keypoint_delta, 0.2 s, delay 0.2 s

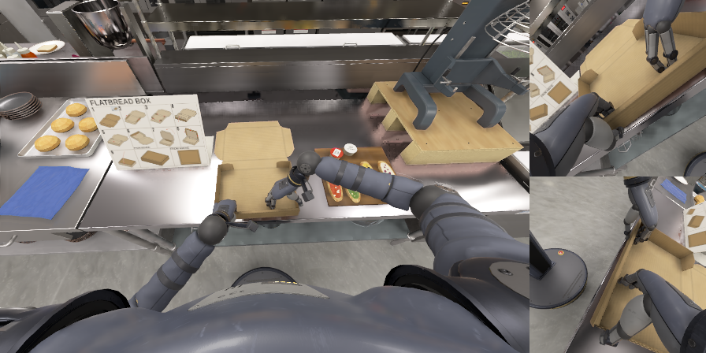R 81 641 282, 25 96 -15, -97 25 -2, 96, tips 14 -9 123, 21 103 125, 3 108 125, -13 107 122, -28 104 102. L -120 658 241, 0 100 0, 0 0 -100, 3, tips 14 -41 121, 19 -60 124, 4 -59 124, -12 -59 121, -27 -60 109. Base. Head -4 57. Camera 676, 0 84 55, 100 0 0

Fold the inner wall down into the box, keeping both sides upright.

R508497507505494498507500495t500502500i500503499m503503500r499500500l500500499 L501498500500500504500500495t507468483i500522492m501512496r500504499l500504500
